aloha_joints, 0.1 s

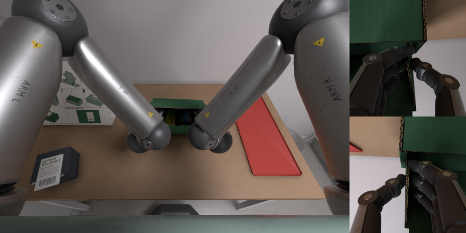R joints 112 1 -140 133 -84 -58 139, 530 -128 912, 85 -1 -53, -6 99 -10, 0, tips 0 -9 144, 23 8 147, 0 6 146, -23 4 145. L joints 111 -1 -136 130 -84 -57 135, 531 92 911, 85 -3 -53, 10 99 11, 1, tips 0 12 145, 23 1 144, 0 -6 147, -23 -1 145. Torso joints 687. Base. Head 0 52. Camera 129 0 1406, 61 0 -79, 0 -100 0
[1.939, -0.024, -2.373, 2.272, -1.470, -0.994, 2.365, 0.01, 0.000, 0.012, 0.145, 0.023, 0.001, 0.144, 0.000, -0.006, 0.147, -0.023, -0.001, 0.145, 1.957, 0.012, -2.439, 2.316, -1.474, -1.020, 2.434, 0.00, 0.000, -0.009, 0.144, 0.023, 0.008, 0.147, 0.000, 0.006, 0.146, -0.023, 0.004, 0.145, 0.687, 0.000, 0.000, 0.000, -0.003, 0.909]

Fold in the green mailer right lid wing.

[1.940, -0.023, -2.371, 2.272, -1.469, -0.992, 2.362, 0.02, 0.000, 0.013, 0.145, 0.023, -0.001, 0.144, 0.000, -0.008, 0.147, -0.023, -0.002, 0.145, 1.953, 0.010, -2.443, 2.311, -1.471, -1.021, 2.420, 0.00, 0.000, 0.010, 0.134, 0.023, -0.008, 0.140, 0.000, -0.006, 0.141, -0.023, -0.001, 0.143, 0.687, 0.000, 0.000, 0.000, -0.003, 0.909]
